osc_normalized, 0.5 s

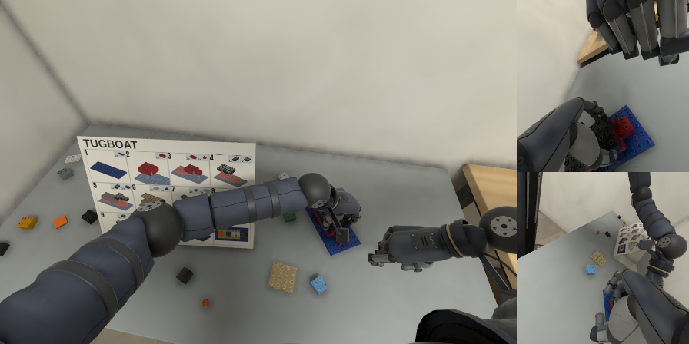R 244 -320 113, 1 -1 -100, 27 96 0, 22, tips 17 21 106, 17 72 107, 6 43 74, -10 40 66, -21 39 59. L 389 -268 47, -1 -2 -100, -20 98 -2, 58, tips 15 -10 125, 24 -83 125, 6 -83 125, -10 -43 56, -22 -42 51. Base. Camera 123 -10 667, 60 -8 -79, -13 -99 0

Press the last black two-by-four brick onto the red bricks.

[0.000, 0.000, 0.000, 0.000, 0.000, 0.000, 0.53, 0.000, 0.000, 0.000, 0.000, 0.000, 0.000, 0.000, 0.000, 0.000, 0.000, 0.000, 0.000, 0.000, 0.000, 0.000, 0.002, 0.016, -0.007, 0.000, 0.000, 0.000, 0.10, 0.000, 0.000, 0.000, 0.000, 0.000, 0.000, 0.000, 0.000, 0.000, 0.000, 0.000, 0.000, 0.000, 0.000, 0.000, 0.000, 0.000, 0.000]
